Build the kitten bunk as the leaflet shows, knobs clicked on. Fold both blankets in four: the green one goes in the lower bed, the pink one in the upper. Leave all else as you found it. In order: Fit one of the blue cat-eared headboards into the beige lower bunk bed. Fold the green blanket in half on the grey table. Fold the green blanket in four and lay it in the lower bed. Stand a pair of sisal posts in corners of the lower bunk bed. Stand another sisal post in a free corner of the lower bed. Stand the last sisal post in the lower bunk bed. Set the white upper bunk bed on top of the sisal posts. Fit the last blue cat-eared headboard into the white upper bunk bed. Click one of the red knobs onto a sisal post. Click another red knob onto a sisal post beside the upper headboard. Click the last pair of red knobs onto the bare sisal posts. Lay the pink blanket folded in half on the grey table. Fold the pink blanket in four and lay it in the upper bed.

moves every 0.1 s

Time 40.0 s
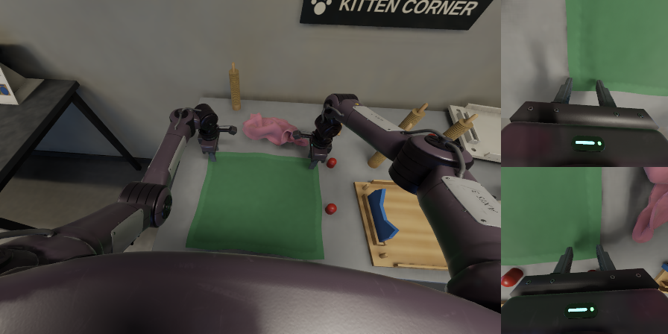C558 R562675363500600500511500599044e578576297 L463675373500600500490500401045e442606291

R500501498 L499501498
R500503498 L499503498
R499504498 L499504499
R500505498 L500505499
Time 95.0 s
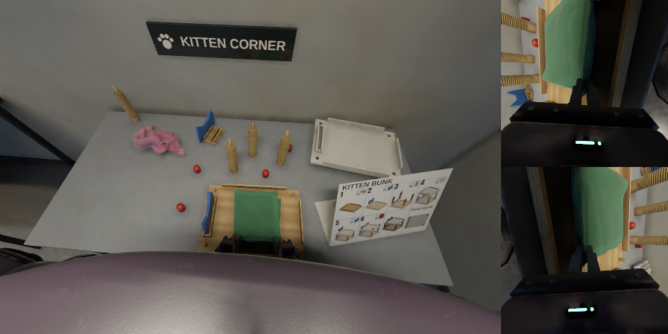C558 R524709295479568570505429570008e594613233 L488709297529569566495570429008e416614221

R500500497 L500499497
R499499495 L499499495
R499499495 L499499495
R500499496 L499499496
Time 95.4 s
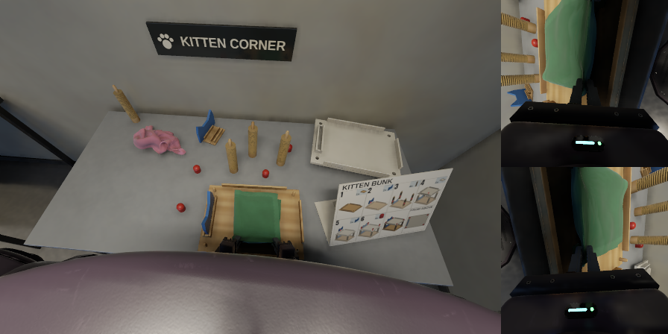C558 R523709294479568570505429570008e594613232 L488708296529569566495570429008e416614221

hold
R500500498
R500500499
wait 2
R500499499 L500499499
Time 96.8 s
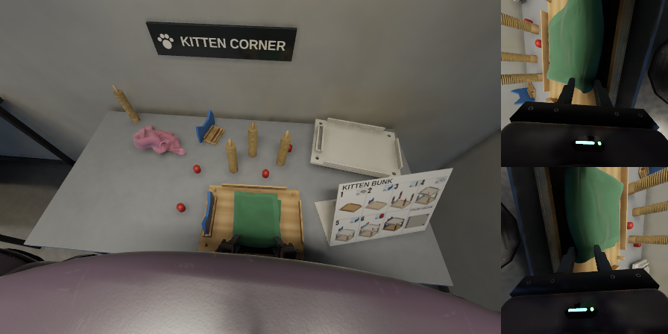C558 R524704291479569570505430571036e597611231 L487704293529569567495571429036e414612219

R502491495500500500503 L497490495
R503489495 L496490496
R503488495499500500500 L496490496499500500505
R503489495 L495489495
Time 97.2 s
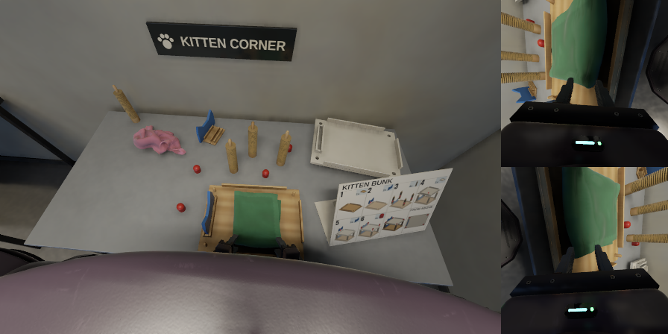C558 R525700289479569569505430572039e600609230 L485700292529570566495570428041e410610217

R504489495499500500505 L495488495499500500500
R504488495 L495488495
R504487495499500500500 L495488496499500500505
R503488495 L495488496
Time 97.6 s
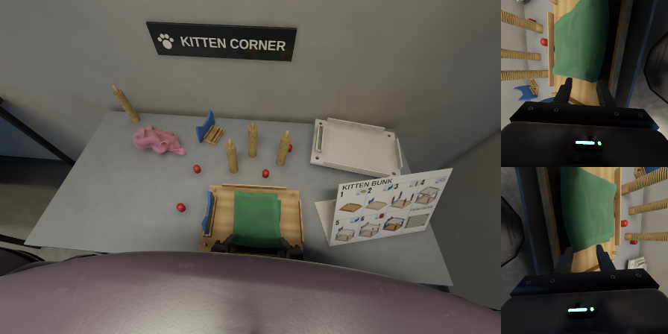C558 R527694287479570568505432573044e604605229 L483694290529571564495568427046e406607216

R504488495499500500504 L495488495499500500500
R503489495 L495488495499500500500
R503490495499500500500 L495489496499500500503
R502492496 L496492497
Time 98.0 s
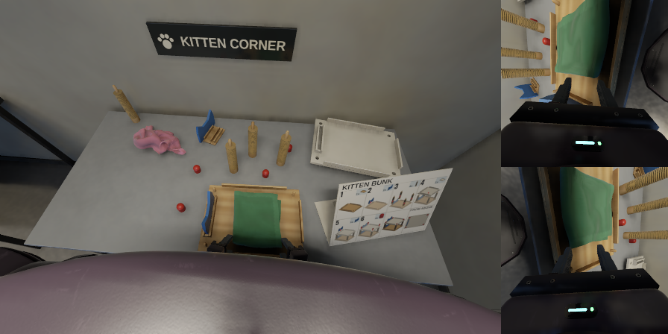C558 R529690285479572567505433574048e607602228 L481689288529572563495567426049e402603215

R502495498 L498495498
R501497499 L499498499
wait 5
L500500500
hold
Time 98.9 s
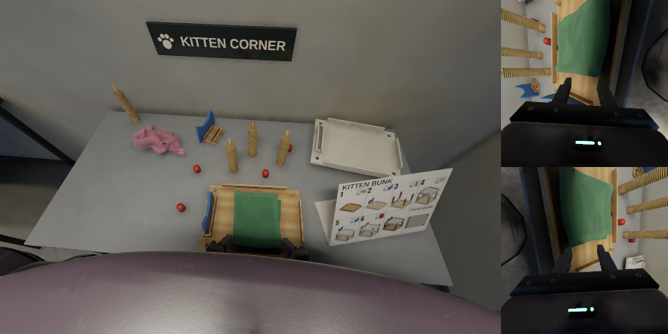C558 R529689285479572567505433574048e608601228 L481689288529572563495567426049e401603215

hold
hold
R500498502500501500503 L499498502499499500500
R500496505499503500504 L499495505499497500503
R501492509499505501500e500501505 L498492509499495500500
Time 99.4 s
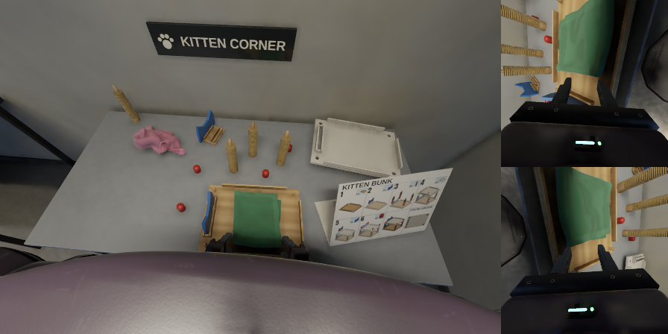C558 R529688286481572567508433574052e608602228 L481687290527572563497566425049e402603215

R502489513500507501506e499501506 L497489512499493499507
R504486518499510500500 L497485516499491499500
R504483521499511500504 L496482520499489499505
R504481523499513501500 L495480523499488498500
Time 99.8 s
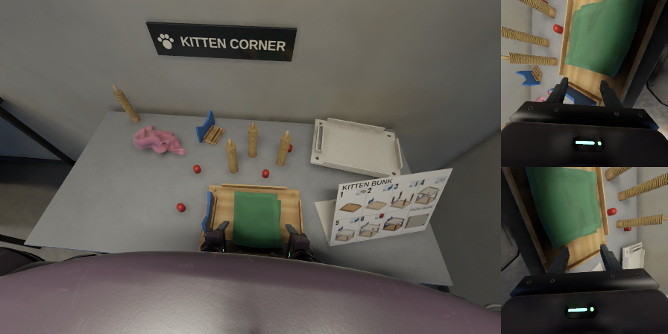C558 R531681295491573568519434573060e607603230 L479681298519573565509565425061e405605214

R505480526499514501504 L495479524498487498504
R504480527499514501500 L495480526498487498500
R504482528499514502503 L496482526499487496500
R504484529499513504500 L497486526499488494500
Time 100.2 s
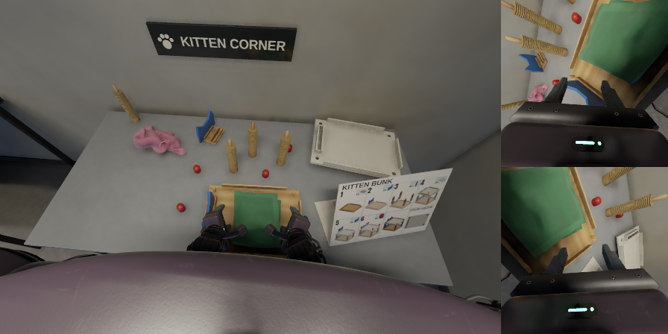C558 R533673307503574567537437568067e603607233 L477672310510574566528562427065e412609214

R504488530499512506500 L498489527498488493504
R503492530500511508500 L499493527499489492500
R503495531500510510503 L500496526499490490500
R503496531500510511500 L499497526499491489500
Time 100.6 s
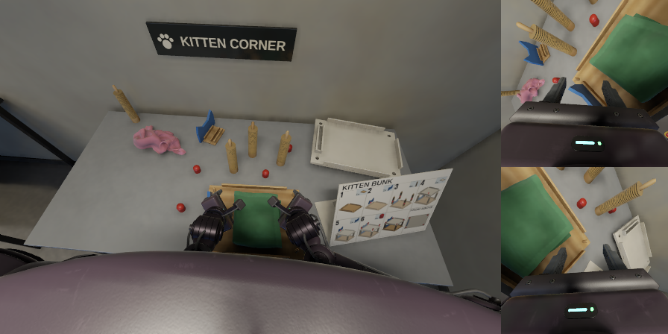C558 R535670322504575566556444560070e600608235 L477670322509575566548555431069e418614217

R502497531501510511500 L499497526499491489503
R501497532501510511500 L499497526499490490500
R502497532501510511504 L500497527499490490500
R503497532501509511500 L500498526499491489500
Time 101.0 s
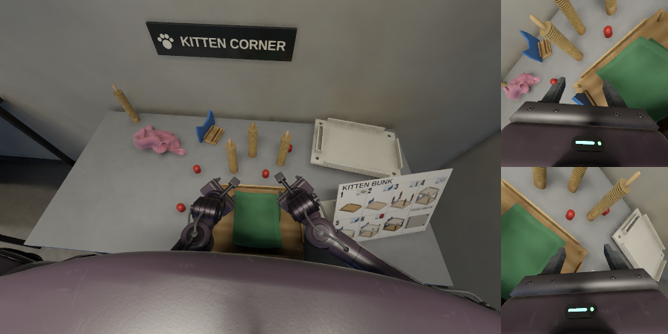C558 R536669336502575567574454550074e595612235 L477669334511575566566544439072e425617221

R502497532501509511500 L500497526499491489503
R502496532501510511500 L500497526499490490500
R502496532501510511503 L499497527499490490500
R502497532501509511500 L499496527500491489500
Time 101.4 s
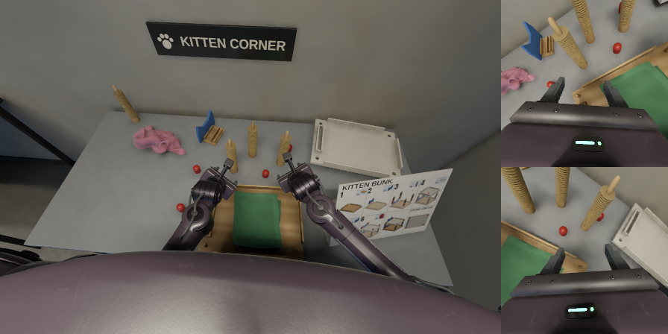C558 R537668351499574568587467537077e586617237 L477668347513574566580531449075e434621227

R502497532501509511500 L499496527500491489504e525506514
R502496531501510511500 L500497526499490490500
R502496531501510511503 L500497525499490490500
R502496530501509511500 L500497525499491490500
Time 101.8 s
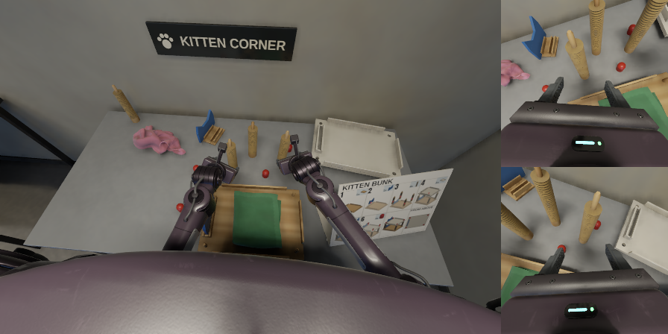C558 R539667366497573569596483523080e576619243 L477667359515573567591517462079e444623233

R502496528501508510500 L499497523499492491500
R501497525501508509500 L499497521500493492500
R501497522500507507500 L500497518500493492503
R501497518500506506500 L499497515499494494500
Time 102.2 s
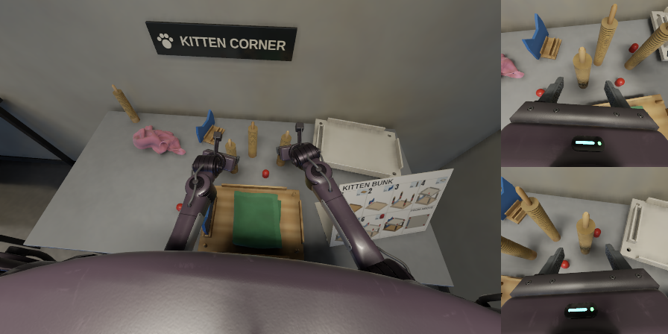C558 R539666377496572570599495511080e568620251 L478666368517572568596504472079e451623240

R501497514501505505503 L499498512499496495500
R501498509501503503500 L500499508500497497500
R501498505500502502500 L500498504501498498500
R500499501 L500498500500499499500
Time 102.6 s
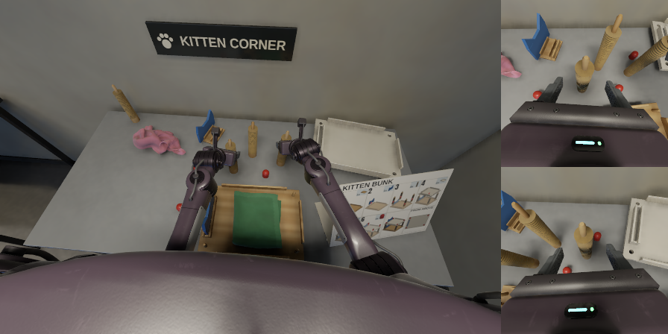C558 R540666381495571570600500507083e565619254 L477666371517571568597500476082e454623244

hold
hold
hold
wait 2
R500502502501500500497 L500502502500500500497
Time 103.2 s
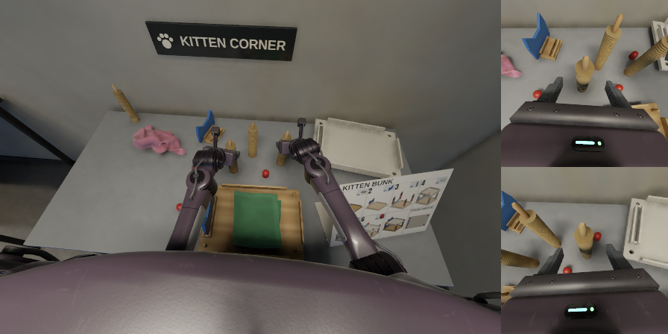C558 R540666381495571570600500507083e565619255 L477666372517571568597500476082e454623244

R499505506501500500493 L501506506500500500494
R499509510 L502509510
R499511512500500500489 L502511512501500500490
R499512513 L503511513
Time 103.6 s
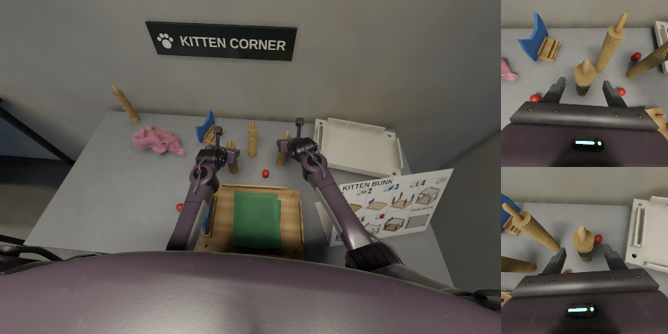C558 R540670386495571570600500507072e563617259 L478670377517571568597500476072e454622249

R498511513500500500495 L503512512500500500495
R498511513 L503512512
R499511512501500500496 L503511512501500500496
R499511512 L503511512
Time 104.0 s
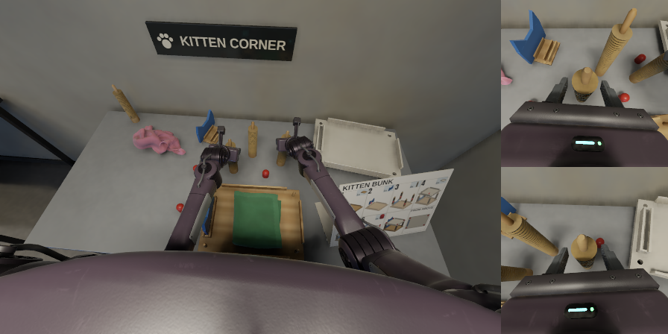C558 R539676392495570571600500507063e560614266 L480676383517571569597500476063e455621255

R499511512 L502511511
R499508509 L502508509
R499505505 L501505506
hold
